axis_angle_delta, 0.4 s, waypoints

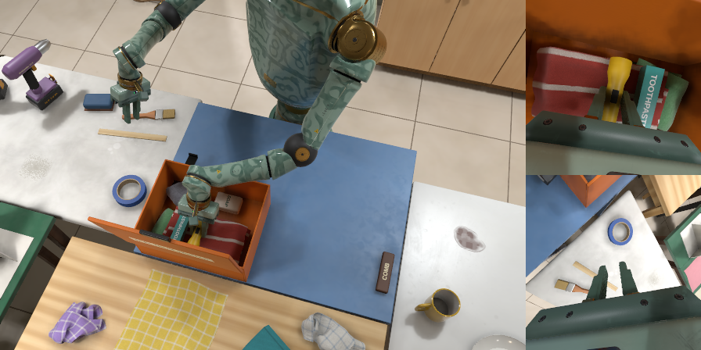R 559 -175 210, 33 11 -94, 93 11 34, 22. L 608 199 57, 32 20 -93, 53 -85 0, 26. Base. Camera 774 737 1368, -29 -37 -88, -76 65 -2

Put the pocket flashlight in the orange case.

right position: 0.0 0.0 0.0
left position: 0.0 0.0 -1.4; rotation: -0.50 -0.83 -0.26 0.1; gripper: 2.1
base: 0.0 0.0 0.0
